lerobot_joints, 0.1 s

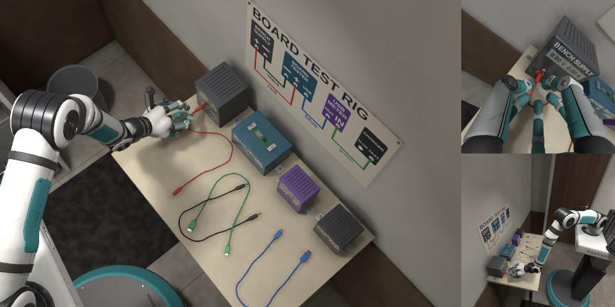R joints -46 70 94 46 -45 95, 609 385 79, 83 13 -54, -2 -97 -26, 30, tips 0 -23 147, 22 -7 147, 14 19 147, -13 18 147, -22 -7 147. Torso joints 842. Base. Camera 385 -274 1369, 20 33 -92, 85 -53 -1
{"j1.pos": -46.0, "j2.pos": 70.2, "j3.pos": 94.0, "j4.pos": 45.7, "j5.pos": -45.1, "j6.pos": 94.5, "grip.pos": 19, "thumb_x.pos": 0.0, "thumb_y.pos": -22.8, "thumb_z.pos": 146.6, "index_x.pos": 21.9, "index_y.pos": -7.0, "index_z.pos": 146.5, "middle_x.pos": 13.8, "middle_y.pos": 18.7, "middle_z.pos": 146.6, "ring_x.pos": -13.1, "ring_y.pos": 18.5, "ring_z.pos": 146.8, "little_x.pos": -22.3, "little_y.pos": -7.1, "little_z.pos": 147.1, "t1.pos": 842.0, "forward.pos": 0.0, "left.pos": 0.0, "turn_left.pos": 0.0}

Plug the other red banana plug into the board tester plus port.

{"j1.pos": -40.3, "j2.pos": 67.8, "j3.pos": 100.7, "j4.pos": 23.4, "j5.pos": -44.9, "j6.pos": 102.2, "grip.pos": 24, "thumb_x.pos": 0.0, "thumb_y.pos": -27.1, "thumb_z.pos": 146.6, "index_x.pos": 25.4, "index_y.pos": -8.0, "index_z.pos": 146.5, "middle_x.pos": 15.8, "middle_y.pos": 21.2, "middle_z.pos": 146.6, "ring_x.pos": -15.6, "ring_y.pos": 21.9, "ring_z.pos": 146.8, "little_x.pos": -25.7, "little_y.pos": -8.0, "little_z.pos": 147.1, "t1.pos": 842.0, "forward.pos": 0.1, "left.pos": 0.0, "turn_left.pos": 0.0}
